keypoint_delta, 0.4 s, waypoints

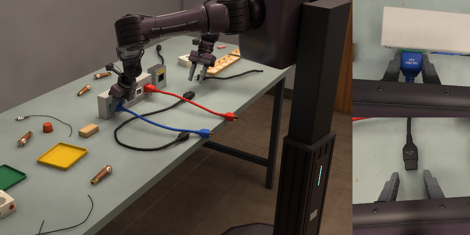R 82 762 1862, -32 82 -48, -83 0 56, 42. L -242 782 1627, -37 90 24, 56 0 83, 33. Base. Camera 834, 0 45 89, 100 0 0

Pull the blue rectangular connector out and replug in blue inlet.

R500500500499500500499500500 L514500491483500472519500526 B501500499
